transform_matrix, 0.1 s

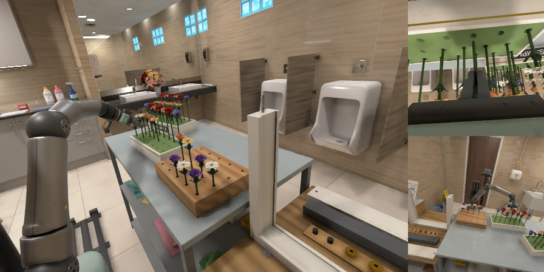R 480 500 282, 79 4 -61, -6 100 0, 5. Base. Camera 195 -524 566, 52 78 -35, 81 -58 -10
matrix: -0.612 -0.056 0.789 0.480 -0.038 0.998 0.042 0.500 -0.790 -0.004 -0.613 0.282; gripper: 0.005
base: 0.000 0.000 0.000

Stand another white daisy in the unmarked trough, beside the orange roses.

matrix: -0.611 -0.059 0.789 0.480 -0.038 0.998 0.045 0.501 -0.791 -0.002 -0.612 0.280; gripper: 0.000
